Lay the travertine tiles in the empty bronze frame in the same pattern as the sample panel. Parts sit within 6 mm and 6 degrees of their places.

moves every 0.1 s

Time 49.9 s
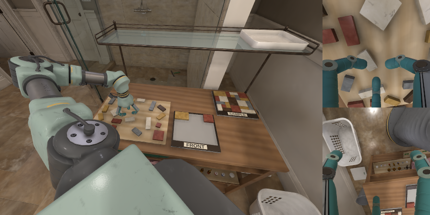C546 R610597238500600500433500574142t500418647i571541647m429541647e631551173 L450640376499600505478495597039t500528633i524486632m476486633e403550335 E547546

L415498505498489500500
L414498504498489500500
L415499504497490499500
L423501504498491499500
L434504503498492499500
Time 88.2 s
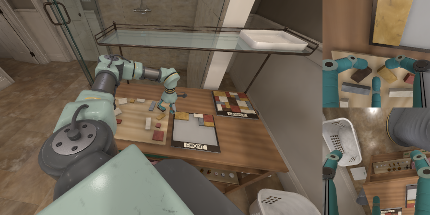C546 R610597238500600500433500574142t500418647i571541647m429541647e631551172 L512643385500600500553500415039t500528633i524487632m476486633e450560361 E547546

L424498532500472500500
L424498531500472501500
L424498531500472501500
L424498531501471501500
L425498532501471500500
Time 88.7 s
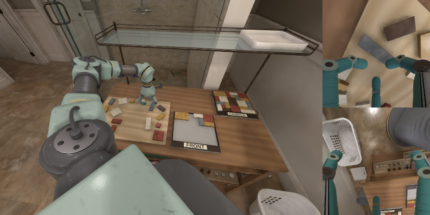C546 R610597238500600500433500574142t500418647i571541647m429541647e631551172 L480643399500600499583500445039t500528633i524487632m476486633e431559355 E547546

L426499531501472500500
L432498528500474500500
L442499523500478500500
L459501516501485500500
L475505510501491501500
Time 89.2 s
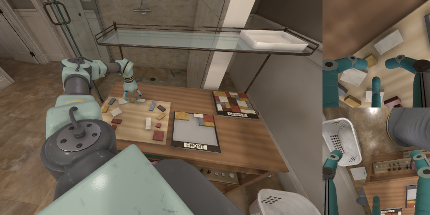C546 R610597238500600500433500574142t500418647i571541647m429541647e631551172 L453643411501600499598499478039t500528633i524487632m476486633e424560352 E547546

L489505504501496501500
hold
hold
hold
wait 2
L501498498
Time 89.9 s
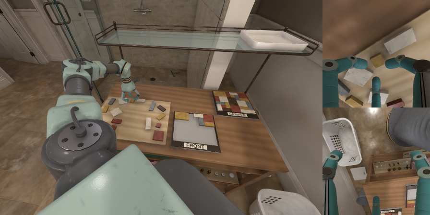C546 R610597238500600500433500574142t500418647i571541647m429541647e631551172 L450645413500600500598500482039t500528633i524487632m476486633e424560352 E547546

hold
hold
hold
L501505498
L501512497
L501515497
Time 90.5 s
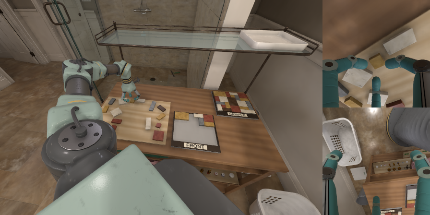C546 R610597238500600500433500574142t500418647i571541647m429541647e631551172 L450647412500600500598500482039t500528633i524487632m476486633e425561352 E547546

L500513498
hold
hold
hold
hold
Lt500494500i496502501m505503500
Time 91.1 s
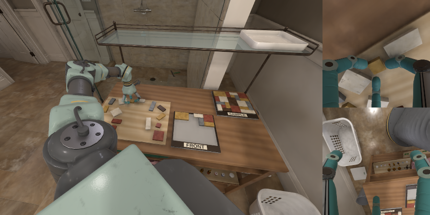C546 R610597238500600500433500574142t500418647i571541647m429541647e631551172 L450651412500600500598500481039t500527633i524487632m476486633e426562352 E547546

L500499499
Li496502500m505503500
Lt500501499i499500499m501501499
Lt500500499i496502498m503502498
Lt500499498m504502497
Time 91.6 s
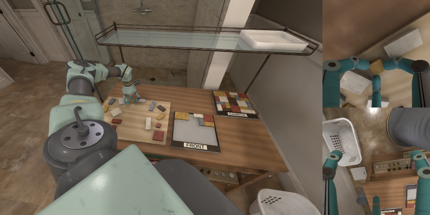C546 R610597238500600500433500574142t500418647i571541647m429541647e631551172 L450651412500600500598500481030t500523632i521488632m480489633e426562353 E547546

Lt500498499i495502498
Li496502498
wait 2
L500492498
L501485498
L507478496
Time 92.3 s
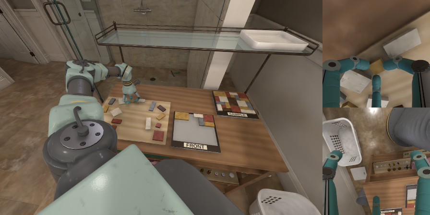C546 R610597238500600500433500574142t500418647i571541647m429541647e631551172 L451649412500600500598500481030t500523632i521489633m480489632e425562352 E547546

L516476492
L533480486
L550486479
L565493473
L574496470500499500500e524498513
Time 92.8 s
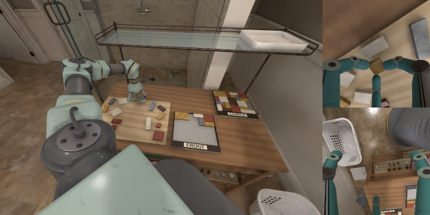C546 R610597238500600500433500574142t500418647i571541647m429541647e631551172 L466642406500600500598500481030t500523632i521489633m481489632e426559353 E547546

L578498468e533501516
L579498468e538500517
L579498467e543503517
L579498467500499499500e549507517
L579497468e552507515
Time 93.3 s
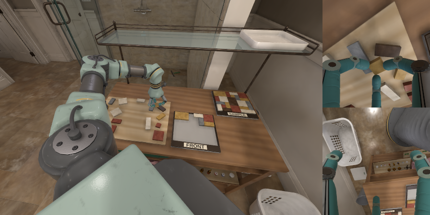C546 R610597238500600500433500574142t500418647i571541647m429541647e631551172 L499642393500600501598500483030t500523632i521489633m481489632e441560359 E547546

L579498467
L579499468500499500500
L579499467
L579498468500499500500
L577498468
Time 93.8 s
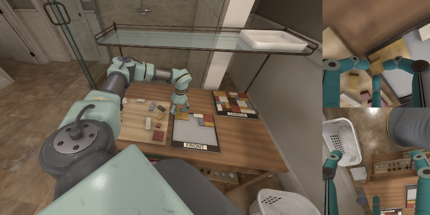C546 R610598238500600500433500574142t500418647i571541647m429541647e631551172 L532642379499600500599501484030t500523632i521489633m481489632e467563363 E547546

L570498471
L559499475
L541503482500499499500
L525507489
L511507495
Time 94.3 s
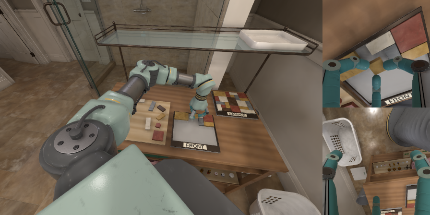C546 R610598238500600500433500574142t500418647i571541647m429541647e630551172 L556644369500600500599500485030t500523632i521489633m481489632e488566361 E547546

hold
hold
hold
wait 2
L498499500i495501498m503502499
hold
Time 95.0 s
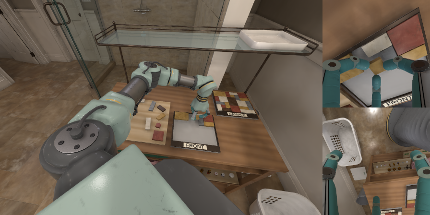C546 R610598238500600500433500574142t500418647i571541647m429541647e631551172 L557645369500600500599500485030t500523632i521489632m480489632e489567360 E547546

hold
hold
L498502500500501501500
L498506500500502501500
L499509499
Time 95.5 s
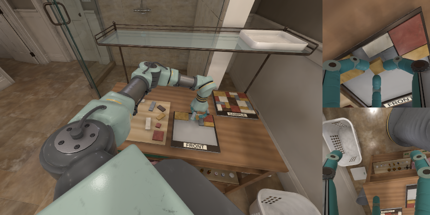C546 R610598238500600500433500574142t500418647i571541647m429541647e631551172 L557646369499600500599501484030t500523632i520488632m480490633e489567360 E547546

L500509499
L501506500
L502503501
L502503501
L501504500
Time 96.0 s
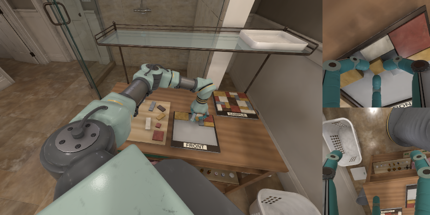C546 R610598238500600500433500574142t500418647i571541647m429541647e631551172 L557649369499600500599501483030t500523632i520488632m480490633e491569360 E547546

Li497502498m504501497
L499501500
hold
hold
hold
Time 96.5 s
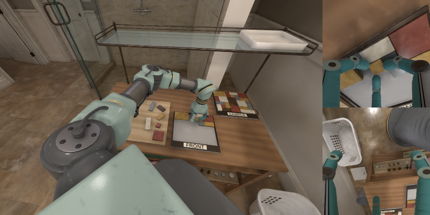C546 R610598238500600500433500574142t500418647i571541647m429541647e631551172 L557650370499600500599501483030t500523632i521489632m480489632e491570359 E547546

Lt500499499m503501499
Lt500499500i499501500m501500500
Lt500501500i501500500m499500500
Lt500502500i502499500m498499500
Lt500504500i503498500m497498500
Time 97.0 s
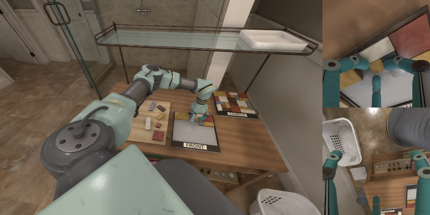C546 R610598238500600500433500574142t500418647i571541647m429541647e631551172 L557650370499600500599501483033t500525632i522488633m479489632e491570359 E547546

Lm497498500
hold
Li501499500m498499500
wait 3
L499492499
L498486500
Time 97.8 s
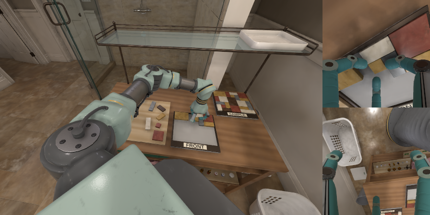C546 R610598238500600500433500574142t500418647i571541647m429541647e631551172 L557650370499600500599501483039t500527632i524486633m476487632e491570360 E547546

L493479502500497499500
L485479506500492499500
L470484513500482498500
L456491521500474498500
L442497527500466498500
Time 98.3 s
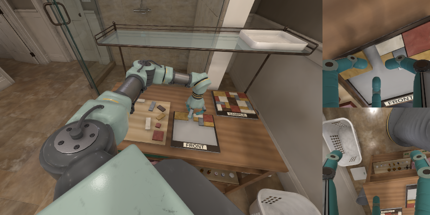C546 R610598238500600500433500574142t500418647i571541647m429541647e631551172 L549643374501600500600499500039t500527632i524486633m476487632e481566362 E547546

L435500531500461498500
L432499532500459497500
L431500532501458497500
L431499532502458497500
L431499532502458498500
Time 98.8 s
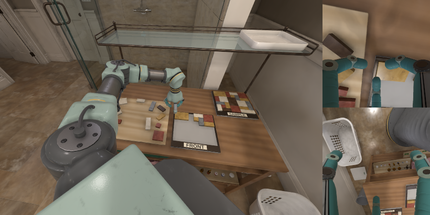C546 R610598238500600500433500574142t500418647i571541647m429541647e631551172 L522643388505600503583495556039t500527632i524486633m476487632e455566362 E547546

L431498533502458498500
L433498532502459499500
L439499529502463499500
L448499524502468500500
L463502516502477500500
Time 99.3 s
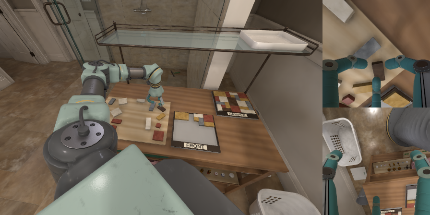C546 R610597238500600500433500574142t500418647i571541647m429541647e631551172 L495643401504600508538491592039t500527632i524486633m476487632e437565357 E547546

L478504510502486500500
L490505504501494500500
L496502501
hold
L500498498500500500500
hold
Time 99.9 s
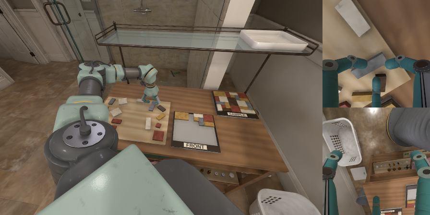C546 R610598238500600500433500574142t500418647i571541647m429541647e631551172 L489645404503600509526490596039t500527632i524486633m476487632e435565356 E547546

hold
hold
hold
L501498498
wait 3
L500506499
L499513499
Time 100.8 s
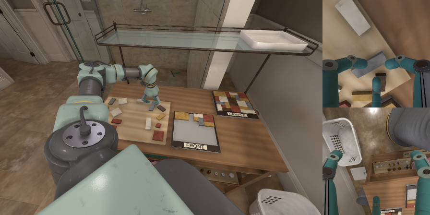C546 R610598238500600500433500574142t500418647i571541647m429541647e631551172 L489645404503600509526490596039t500527632i524486633m476487632e435565356 E547546

L499516498
L499513499
L500507499
hold
hold
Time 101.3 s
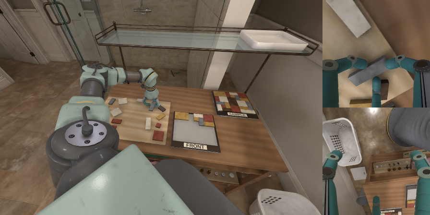C546 R610598238500600500433500574142t500418647i571541647m429541647e631551172 L489651404503600509526490596039t500527632i524486633m476487632e436567356 E547546

hold
Lt500495501i496502500m504501501
L500498499499500500500i495502500m504502501
L500498499498500501500t500495500i495502500m504502500
L500498499497500501500t500501500i499500500m501501499
Lt500500499i498502498m504502497
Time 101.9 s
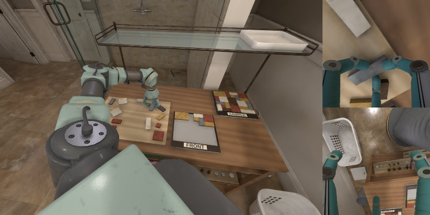C546 R610598238500600500433500574142t500418647i571541647m429541647e631551172 L489651404502600507526492596031t500522633i520488633m478488633e437567357 E547546

hold
Lt500499499i496502498m504502498
hold
Lt500499500
hold
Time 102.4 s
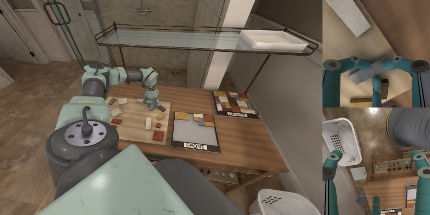C546 R610598238500600500433500574142t500418647i571541647m429541647e631551172 L489651404502600506526493596030t500522632i521490633m479489632e437568357 E547546

Lm505501498
L499495499
L499489499
L502481497500503500500
L508476493500508500500
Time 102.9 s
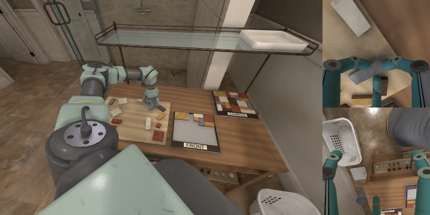C546 R610597238500600500433500574142t500418647i571541647m429541647e631551172 L489647404502600506528493596030t500522632i521490633m479489632e437566357 E547546

L518477486500518500500
L530483477500529500500t500499499i494501497
L542490469499541500500i494502497m506502497
L551495463499550501500e526499509
L556497460499555501500t500499500e534499511
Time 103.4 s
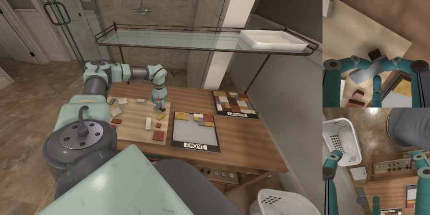C546 R610598238500600500433500574142t500418647i571541647m429541647e631551172 L505642393504600504572494569029t500521631i521490633m479490632e440565358 E547546

L557498458499557501500
L557498457499557500500
L557498457499557500500
L557498458500557500500
L557498458500557500500
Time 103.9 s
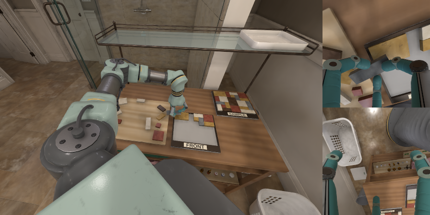C546 R610597238500600500433500574142t500418647i571541647m429541647e631551172 L529642375505600499600495492028t500520631i521491633m479490632e457565362 E547546

L557498459500557500500
L557498458500557500500
L557498458501557500500
L557498458501557500500
L557498458501557500500
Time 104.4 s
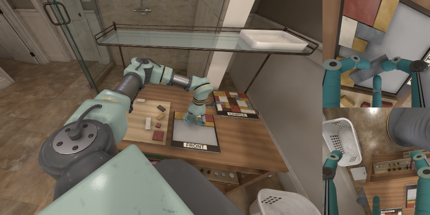C546 R610597238500600500433500574142t500418647i571541647m429541647e631551172 L553642357502600497560496420028t500520631i521491633m479490632e481564362 E547546

L557498458501557500500
L553498461501554500500
L547498465501548500500
L536501473501537500500
L523506482500525500500
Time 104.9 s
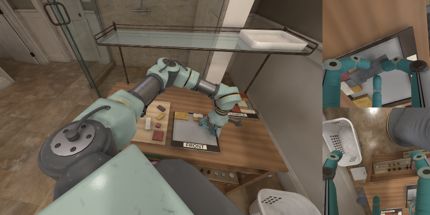C546 R610598238500600500433500574142t500418647i571541647m429541647e630551173 L574642342499600498494498400028t500520631i521491633m479490632e506561355 E547546

L512508490500514499500
L504506496
hold
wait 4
L498499500
L497499500
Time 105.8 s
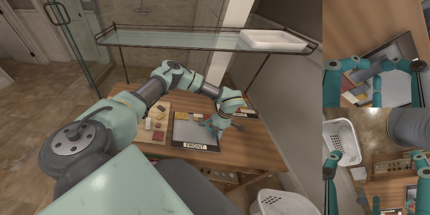C546 R610597238500600500433500574142t500418647i571541647m429541647e631551172 L576645340500600497485497401028t500520631i521491633m479490632e510563353 E547546

hold
hold
hold
L499503499499500501500
L499506498
L499509497498500501500
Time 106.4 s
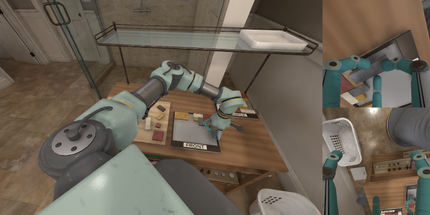C546 R610597238500600500433500574142t500418647i571541647m429541647e631551172 L576646340499600497485497401028t500520631i521491633m479490632e510564353 E547546

L499508498
L499506501
L499503502
L499502502
L499503500
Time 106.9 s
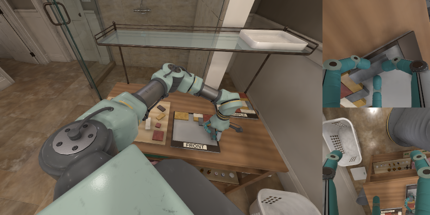C546 R610597238500600500433500574142t500418647i571541647m429541647e631551172 L576649340499600495485495401028t500520631i521491633m479490632e510566353 E547546

L500504500
L501504499
L501502500
hold
hold
